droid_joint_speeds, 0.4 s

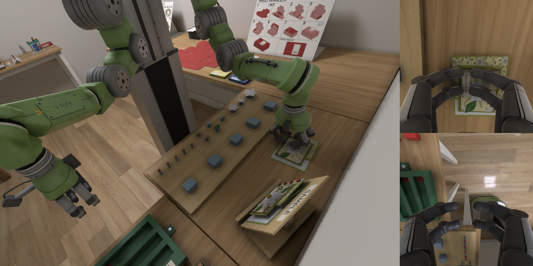R joints 56 -26 94 44 120 149 -117, 300 -516 910, 0 4 -100, -100 -1 0, 22, tips 18 -19 131, 18 19 130, -18 19 131, -18 -19 130. L joints -22 23 25 54 42 -135 -106, 564 44 810, -1 16 -99, 100 7 0, 9, tips 18 13 131, 18 -12 131, -18 -12 131, -18 12 131. Torso joints 680. Base. Camera 731 -429 1312, -60 43 -67, 70 69 -18

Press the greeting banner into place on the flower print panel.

[0.00, 0.00, 0.00, 0.00, 0.00, 0.00, 0.00, 0.83, 0.000, 0.000, 0.000, 0.000, 0.000, 0.000, 0.000, 0.000, 0.000, 0.000, 0.000, 0.000, -0.07, 0.06, -0.06, -0.07, -0.17, -0.03, 0.01, 0.90, 0.000, 0.000, 0.000, 0.000, 0.000, 0.000, 0.000, 0.000, 0.000, 0.000, 0.000, 0.000, 0.000, 0.000, 0.000, 0.000]
